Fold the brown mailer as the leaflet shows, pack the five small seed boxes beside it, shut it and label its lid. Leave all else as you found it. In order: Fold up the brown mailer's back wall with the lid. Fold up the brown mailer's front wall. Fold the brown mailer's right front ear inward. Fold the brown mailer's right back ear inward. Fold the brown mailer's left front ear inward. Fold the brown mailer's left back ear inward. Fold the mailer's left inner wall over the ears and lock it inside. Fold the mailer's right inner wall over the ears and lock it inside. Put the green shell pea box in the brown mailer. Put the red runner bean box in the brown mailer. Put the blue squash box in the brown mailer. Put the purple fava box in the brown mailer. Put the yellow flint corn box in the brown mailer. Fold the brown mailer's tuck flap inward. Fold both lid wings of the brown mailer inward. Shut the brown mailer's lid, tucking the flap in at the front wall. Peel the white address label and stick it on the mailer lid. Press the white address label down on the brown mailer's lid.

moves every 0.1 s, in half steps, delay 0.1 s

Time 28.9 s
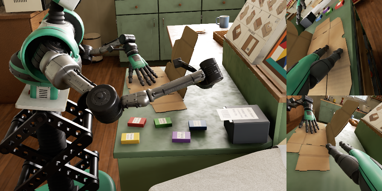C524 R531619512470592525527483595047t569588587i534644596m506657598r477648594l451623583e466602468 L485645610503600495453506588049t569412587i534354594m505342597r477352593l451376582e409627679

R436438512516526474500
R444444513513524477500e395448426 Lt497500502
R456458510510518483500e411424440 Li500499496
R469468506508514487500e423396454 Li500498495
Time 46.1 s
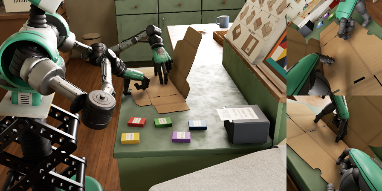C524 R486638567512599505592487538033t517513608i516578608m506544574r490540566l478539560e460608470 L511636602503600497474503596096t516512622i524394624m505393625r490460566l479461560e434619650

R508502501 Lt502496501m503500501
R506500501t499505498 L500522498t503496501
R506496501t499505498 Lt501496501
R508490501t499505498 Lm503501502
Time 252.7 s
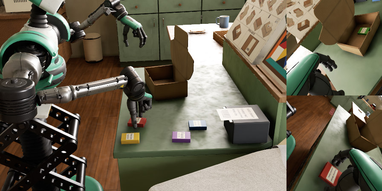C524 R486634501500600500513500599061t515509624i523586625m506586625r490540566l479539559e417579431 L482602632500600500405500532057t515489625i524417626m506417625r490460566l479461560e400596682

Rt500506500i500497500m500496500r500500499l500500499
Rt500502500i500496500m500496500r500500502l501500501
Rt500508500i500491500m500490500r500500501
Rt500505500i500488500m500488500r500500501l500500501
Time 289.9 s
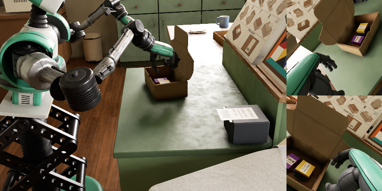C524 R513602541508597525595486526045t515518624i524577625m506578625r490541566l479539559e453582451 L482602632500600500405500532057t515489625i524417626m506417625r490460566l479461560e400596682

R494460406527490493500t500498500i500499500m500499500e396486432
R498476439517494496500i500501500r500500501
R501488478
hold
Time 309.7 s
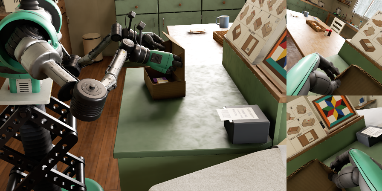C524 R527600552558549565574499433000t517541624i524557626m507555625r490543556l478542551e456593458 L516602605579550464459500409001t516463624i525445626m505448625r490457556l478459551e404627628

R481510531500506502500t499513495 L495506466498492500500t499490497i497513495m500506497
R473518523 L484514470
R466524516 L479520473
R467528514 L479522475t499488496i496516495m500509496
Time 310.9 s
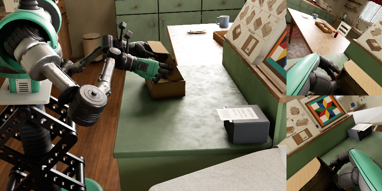C524 R516608553566545561568498427004t516543624i527563627m507561628r490543556l478542551e454599460 L507610601584546471467501406007t516463624i527438628m507444626r490457556l478459551e392631625

R489546504504484503500 L496538489496516497500
R491546502503482505500 L498538489496516499500
R493540503 L500532490
R497522505501490504500 L504516491500508502500
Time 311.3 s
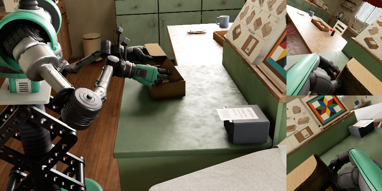C524 R514613553563541566573498431008t517539625i527564627m507562628r490543556l478542551e450600456 L505615600584542465461500408007t519464624i527439628m507446626r490457556l478459551e385630628

Rt501516495 Lt500486495m499506497
hold
Rt502514496i496487497m499489496
Rt501506498i498495499m499495498
Rt500500499i500501500m500501500
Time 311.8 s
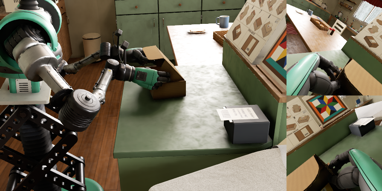C524 R514614552563540567573498432010t516538625i527564628m507562628r490543556l478542551e449600455 L504616600584541464460501408007t518465624i527439628m506446625r490457556l478459551e384630629

Rt500499500
Rt500498500i500501500m500502500
Rt500498500i499499499m500503500
Rt500496500i499501499m500505500
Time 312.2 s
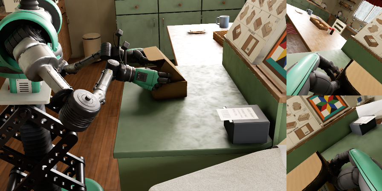C524 R514615553561541568575499434016t516536625i528569628m507564628r490543556l478542551e449600455 L505616600583542464460500408006t517464624i527441628m506447625r490457556l478459551e384630629

Rt499492500i498502498m500505498r500498503l500499501
Ri497499498m499502498r500498506l501498505
Ri497496497m499499498l501497505
Ri497494498l501499505
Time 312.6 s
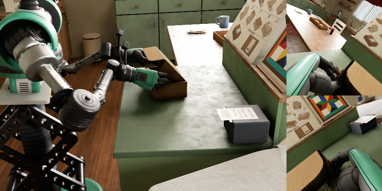C524 R514616553560541568575500434027t515528625i525572626m507568626r490541560l478540554e449600455 L505616600583542463459500409005t517464624i526442627m506447625r490457556l478459551e384630629

R483496492500502498500i498493498r500500502l500499504
R463488480501504496500r500500502l500500503e489494483
R453488468501504496500i500494499r500500502e482486470 L501504494500504502500
R457490459r500500502e475478460 L501504496t501487496i497510497m500504499
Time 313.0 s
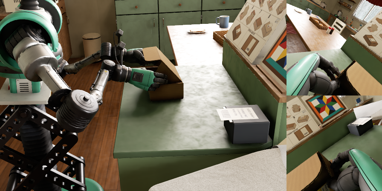C524 R509614550562540567574499433024t515528625i523567624m506567626r490540564l478539559e448599453 L505617600583542463459500409001t517462624i526444627m506448625r490457556l478459551e384630629

R475488442i500497500r500500502e467460444
R495484423t500498500i500502501m500501500e459436430
R507474438491494504500t500500499i501504502m500502500
R505470475482486511500t500500499i501503501m500501499
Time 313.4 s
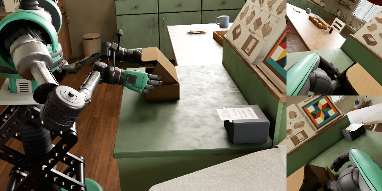C524 R505611537562540567574498432025t515526625i523565625m506567626r490540566l478539559e441591442 L505617599582542462458500409001t517462624i525446627m506448625r490457556l478459551e384630629

R506466499477480512500t500497499i501505500m500504499
R509466506477478514500t500499500i500502500m500501500
R507466504477480514500t500495500i500506500m500505500
R503464505477480514500t500498500i500502500m500502500
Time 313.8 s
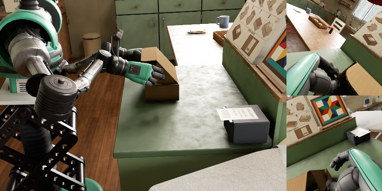C524 R506605536549556567583495444031t515524624i524570625m506570625r490540566l478539559e440581437 L505617599582542462458500409000t517462624i525446627m506448625r490457556l478459551e384630629

R502464502477480512500t500494500i500506500m500506500
R502464502477480512500t500498500i500501500m500501500
R503464505479480514500t500494500i500506500m500506500
R504466509479478514500t500498500i500501500m500501500
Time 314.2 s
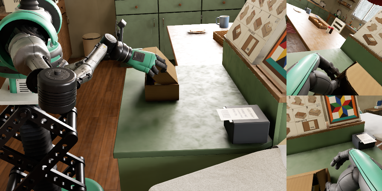C524 R505598537534571562590495457040t515519624i524574625m506575625r490540566l478539559e442575436 L505617599582542462458500409000t517462624i525446627m506448625r490457556l478459551e384630629

R505468513477478514500t500494500i500506500m500506500
R505472515475478513500t500499500i500501500m500501500 Lt500487495i498507497
R505476526477478514500t500494500i500506500m500506500
R505478534477478514500t500499500i500501500m500501500
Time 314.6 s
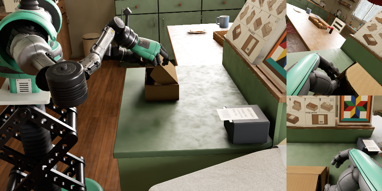C524 R505593539516583553596499472049t515515624i524579625m506579625r490540566l478539559e448573440 L505617599582542462458500409000t517462624i525446627m506448625r490457556l478459551e384630629

R504484550475478513500t500494500i500506500m500506500e565494562
R505492564475478513500t500499500i500501500m500501500
R505498575475478513500t500494500i500506500m500506500
R504500578472478515500t500499500i500501500m500501500
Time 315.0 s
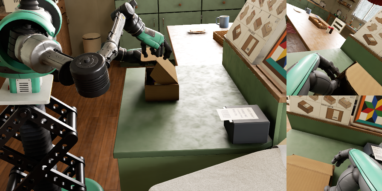C524 R506590550500592539599505488058t515510624i524584625m506584625r490540566l478539559e460572452 L505617599582542462458500409000t517462624i525445626m506448625r490457556l478459551e384630629

R504498580472476515500t500494500i500506500m500506500
R504498580475476513500t501498500i500501500m500501500
R504500578475478513500t501493500i500506500m500506500
R504500578475478513500t500498500i500501500m500501500e528468604
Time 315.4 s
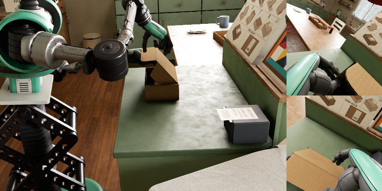C524 R506590566485597519599515503067t515506624i524588625m506588625r490540566l478539559e472570474 L505617599582542462458500409000t517462624i525445626m506448625r490457556l478459551e384630629

R504500580475476513500t500494500i500506500m500506500
R504500578475478513500t500492500i500507500m500508500
R502502551484486509500t500493500i500507500m500507500
R500500520493494503500 Lt499488496i498506498
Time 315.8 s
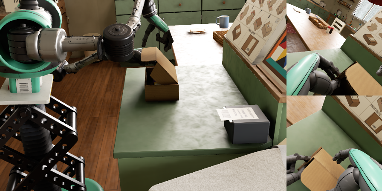C524 R506590581473596497595527515084t515497624i524596626m507596625r490540566l478539559e477563496 L505617599582542462458500409000t517462624i525445626m506448625r490457556l478459551e384630629

hold
hold
Lt499487495
hold
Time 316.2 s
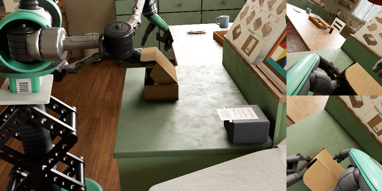C524 R506590582473596496595528516088t515495624i524598626m507598625r490540566l478539559e477562500 L505617599582542462458500409000t517462624i525445626m506447626r490457556l478459551e384630629

R502500502
R504502503
hold
hold
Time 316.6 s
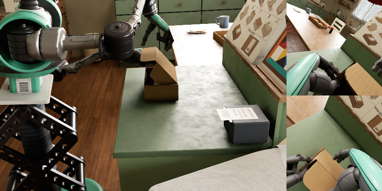C524 R507590582473596496595528515088t515495624i524598626m507598625r490540566l478539559e477562500 L505617599582542462458500409000t517462624i525445626m506447626r490457556l478459551e384630629

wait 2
L498502500 B500502498
R498500502500498500500 L498502502500498500500 B500504495
R497500504500496500500 L495502503 B500506492
R495498505500494500500 L493502503500496500500e498502502 B501508490
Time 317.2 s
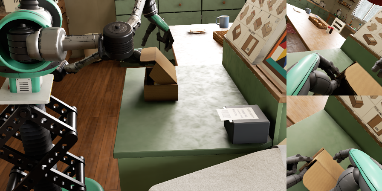C524 R506591582473596496595528515088t515495624i524598626m507598625r490540566l478539559e476562501 L505617599582542462458500409000t517461624i525445627m506447626r490457556l478459551e384630630

R495498505500494500500 L491502502500494502500 B501510487
R497500508500494500500 L491502504500494502500 B501511484
R495500507500494500500 L491502505500494500500 B501513482
R493498505500492500500 L489502504500492500500 B502514480
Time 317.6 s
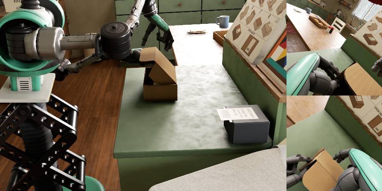C524 R506591582473596496595528516088t515495624i524598626m507598625r490540566l478539559e474563501 L505617599582542462458500409000t517461624i525445627m506447626r490457556l478459551e386630633

R493500507500492500500 L489502504498492500500 B502515478
R495500507500492500500 L489502505498492500500 B502516477
R495500506500492500500 L490502503500492500500i498506498m499505497 B501517477
R493498507500490500500 L487502505500492502500 B501517477
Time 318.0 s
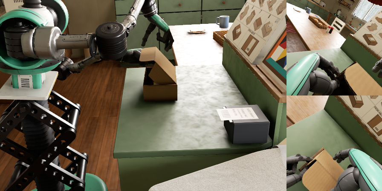C524 R507591582473596496595528515088t515495624i524598626m507598625r490540566l478539559e471563502 L505617599582542462458500409000t517461624i525445627m506447626r490457556l478459551e389631637

R493500507500490500500 L488502505500492502500 B502516477
R494500506502492500500 L488502503500492500500 B502516478
R496500504502492500500 L492502502500492500500 B501515479
R494500504500492500500 L492502502500492500500 B501514481
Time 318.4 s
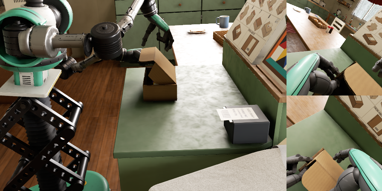C524 R507591582473596496595528515088t515495624i524598626m507598625r490540566l478539559e467563504 L505617599582542461457500410000t517461624i525445627m505447625r490457556l478459551e392632641

R494498506500494500500 L490502502500494500500 B501512483
R496500504500494500500 L492502502500494502500 B501511484
R498500502 L494502502500496502500 B501509487
R498500502500496500500 L496500500500496500500 B501508490
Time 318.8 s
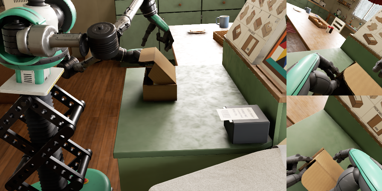C524 R506591582473596496595528515088t515495624i524598626m507598625r490540566l478539559e463563505 L505617599582542461457500409000t516461624i525445627m505447625r490457556l478459551e395632643

R498500502 L498500500 B501505493
L498500500 B500503495
hold
hold
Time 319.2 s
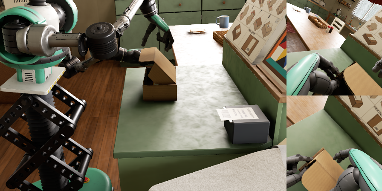C524 R506591582473596496595528515088t515495624i524598626m507598625r490540566l478539559e462563505 L505617599582542461457500410000t516461623i525445627m505447625r490457556l478459551e396632645

hold
hold
R491506486500514500500t500501500i500499500 L500500500
R485512475500526500500t500502500i500498500m500498500
R483520469500530498500t500507501i500497500m500496500
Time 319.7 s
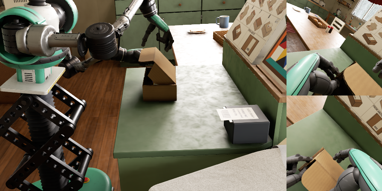C524 R506591581473596497595528511088t515496624i524598626m507598625r490540566l478539559e462564504 L505617599582542461457500410000t516461624i525445627m505447625r490457556l478459551e396632645

R485526475500526498500t500502500i500499500m500498500
R489532486498516500500t500506500i500498500m500497500
R496534496t500516501i499492501m500492500r500500498l500500498 Lt500490497i499505499m500504499
R500528500t500501500i500497500m500497500r500500501l500500501 L500496500t500497499i500502500m500501500
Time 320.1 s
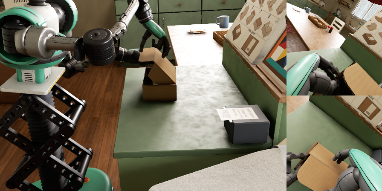C524 R503596576474597502596526494080t515501625i524595626m507595625r490540566l478539559e461567500 L505617599582542461457500410000t516461623i525445627m505447625r490457556l478459551e396632645

R500520500t500504500i500498500m500497500r500499500l501500500 L498492502500502500500t500501500i500499500m500499500
Rr500500499l501500499 L486490505500512500500i500498500
R496510500r500500497l500500497 L470492509500524500500t501501500i500496500m500498500
Rr500500497 L461494516500530500500t501501500m500497500
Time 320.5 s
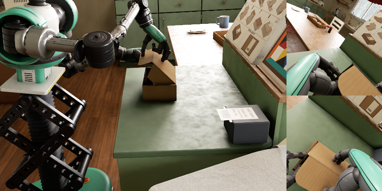C524 R503600576474597502596526494070t515506625i524591626m507591625r490540565l479539559e460569499 L504616599580542458454500411004t516464624i525444627m505446625r490457556l478459551e395632647

Rr500500497l500500498 L463496522500532500500t500505500i499494499m500493500r500501501l500501501
Rt500501500r500500497l501501498 L476496535500532500500t499512499i499488499m500488500r500501502l501502503e471444607
Rt500502500i500498500m500497500r500501498 L488494549500532500500t499510500i499491499r500502506l501502505
Rt500501500i500499500l500501499 L499490560500532500500t499505500m501494500r500501504
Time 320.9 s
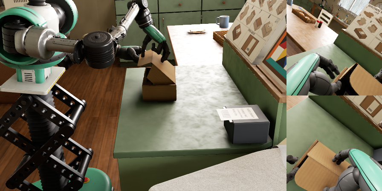C524 R503600576474597502596526494069t515507625i524591626m507591625r490540561l479540555e460569499 L497615603569542442436500423017t516470624i524436626m505439625r490458557l478460552e388624665

Rt500500499m500498501 L505490562502534500500t499500500i500500499
Rt500499500r500500501l500500501 L520492539504534500500t500501500i500498500m500496500r500500502l500500502e520398595
Rr500500502l500499502 L535498514508534502500m500497500
Rm500498500 L546502504510534504500t500504500i500496500m500495500r500500502l500500502
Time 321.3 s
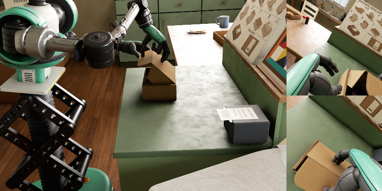C524 R503600576474597502596526493069t515506625i524590626m507591625r490541560l479540555e460569499 L498613614554543427420501441028t515475624i524431625m506432625r490459562l479461557e387604688

Rr500500502l500499502 L548504504510534504500m500497500r500500502
L548504504508534504500t500505500i500495500m500495500r500500502l500500502
Rr500500502 L546504506508532504500t500502500i500498500m500498500r500500502
L542504508510530502500t500505500i500495500m500495500
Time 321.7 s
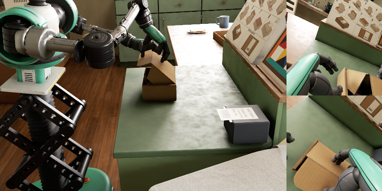C524 R503600576474597502596526493070t515505625i524590626m507590625r490541563l478539557e460569499 L507614614534548419407502463037t515479624i524427625m506427625r490459564l478461559e402587697

Rl501500501 L538504508510526502500e546470500
L540504506508526502500t500504500e544494492
L542504502508528504500t500504500i500497500m500497500e545514484
L544500500508530502500t500502500m500498500e545532476
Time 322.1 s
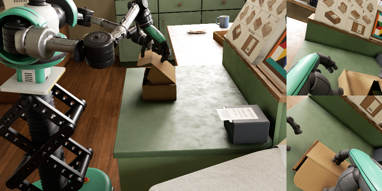C524 R503600576474597502596526494070t515505625i524590626m507590625r490541564l479539558e460569499 L515614616517554417402503482047t515484624i524422625m506422625r490459565l478461560e413579698

L544498500510532502500t500504500i500496500m500496500
L544500500510534502500t500502500i500498500m500498500
L546500500508536502500t500505500i500495500m500495500
L544500500508534500500
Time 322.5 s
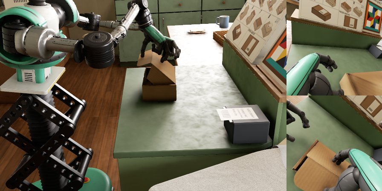C524 R503600576474597501596526494070t515505625i524590626m507590625r490541564l479539558e460569499 L524615616497559419400501504054t515488624i524418625m506418625r490459565l478461560e423587691

L528498499506520500500
L510498500
hold
hold
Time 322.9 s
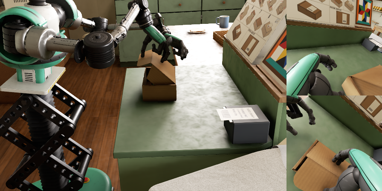C524 R503601576474596502596526494070t515505625i524590626m507589625r490541564l479539558e460569499 L529615616484561423402500520061t515491624i524415625m506415625r490459565l478461560e433591684

L518502491t500502500i500498500m500498500
L535506482500502500500
L545506476t500506500i500495500m500495500
L545506476t500502500i500499500m500499500
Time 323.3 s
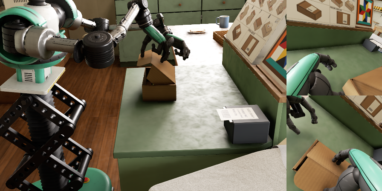C524 R503600576474596501596526494070t515505625i524590626m507590625r490541564l479539558e460569499 L533615615484561423402500521064t515493624i524413625m506413625r490459565l478461560e436592681

L543504478t500506500i500495500m500495500
L543504478502500498500t500502500i500498500m500498500
L543506476t500506500i500494500m500493500
L541506474t500502500i500498500m500498500
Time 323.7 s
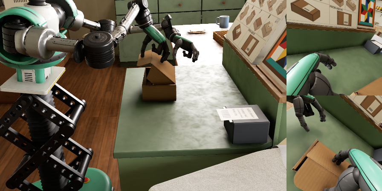C524 R503600576474596501596526494070t515505625i524590626m507590625r490541564l479539558e460569499 L542617610483561423402500521074t515498624i524408626m506409625r490459565l478461560e444593673

L537508470t500506500i500494500m500494500
L530510461t501502500i500498500m500498500
L520514447t501506500i499494500m500494500
L509518436500500498500t500503500i499498500m500498500
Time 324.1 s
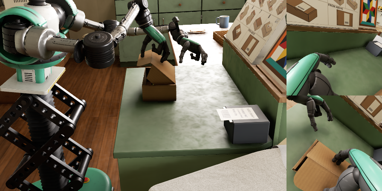C524 R503600576474596501596526494070t515505625i524590626m507589625r490541564l479539558e460569499 L549619603483562423402500522085t515503624i524403626m506403625r490459565l478461560e452592663

L501522426t500506499i500495499m500494499e511508471
L494524420t500502500i500498500m500497500e509508474
L491520424t500505499i500495499m500494500
L485520433
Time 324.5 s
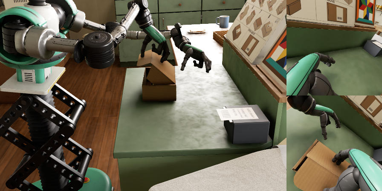C524 R503600576474596501596526494070t515505625i524590626m507589625r490541564l479539558e460569499 L550623588483562423402500522096t515509624i524397625m506397625r490459565l478461560e454594656

L478516455
L473512473
L480506491
hold
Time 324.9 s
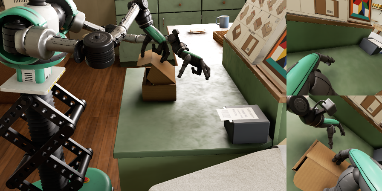C524 R503600576474596502596526494070t515505625i524590626m507589625r490541564l479539558e460569499 L547626578483562423402500522096t515512623i524395624m507394625r490459565l478461560e453597655

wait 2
L500498500
hold
L502498498
hold
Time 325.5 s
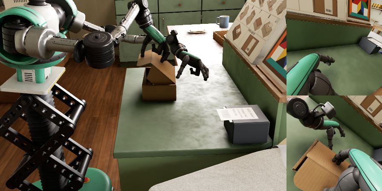C524 R503600576474596501596526494070t515505625i524590626m507590625r490541564l479539558e460569499 L545627578483562423402500522096t515512623i524395624m507394625r490459565l478461560e453597656

hold
hold
R494508502499500486500t500507500i500497500m500496500
R490512504499500472500r500500499l500500499
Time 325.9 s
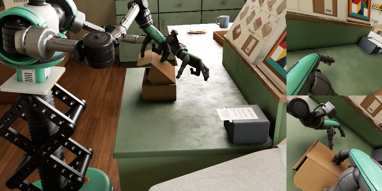C524 R503601576474597501596526494070t515505625i524590626m507589625r490541564l479539558e460569499 L545627577483562423402500522096t515512623i524395624m507394625r490459565l478461560e453597655

R490514504499498468500
R492512504499498472500t501506500i500498500m500497500
R496512502499500474500i500497500m500496500
R500512500499500476500t502505500e495500488
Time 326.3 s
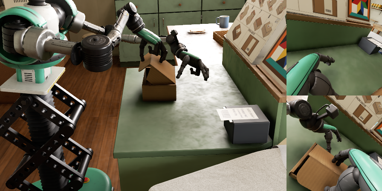C524 R502603576496600500600504494061t514510625i523587626m506586625r490541564l479539557e459571496 L545627577483562423402501522096t515512623i524395624m507394625r490459565l478461560e453597655

R500512500499500476500t502506500i500497500m500497500e498500490
R500510500499500478500i500497500m500497500e498502492
R502510500499500478500t501506499i500497499m500497499e498504494
R504508500499500478500t500506499i500497499m500496499
